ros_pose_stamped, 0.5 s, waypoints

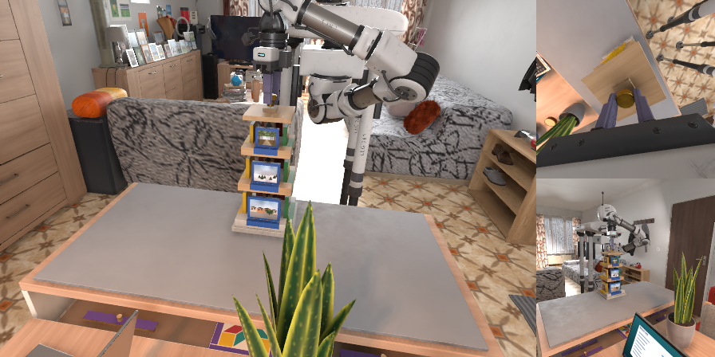R 509 -149 377, 1 0 -100, -94 33 0, 28. Base. Camera 1321 -32 568, -88 -13 -46, -16 99 3
pose: {position: {x: 0.5088, y: -0.1488, z: 0.3769}, orientation: {x: -0.580, y: 0.815, z: -0.001, w: 0.003}}
gripper: {position: 0.0284}
base: {forward: 0.0000, left: 0.0000, turn_left: 0.000}

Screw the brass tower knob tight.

pose: {position: {x: 0.5087, y: -0.1502, z: 0.3758}, orientation: {x: -0.006, y: 1.000, z: 0.000, w: -0.002}}
gripper: {position: 0.0003}
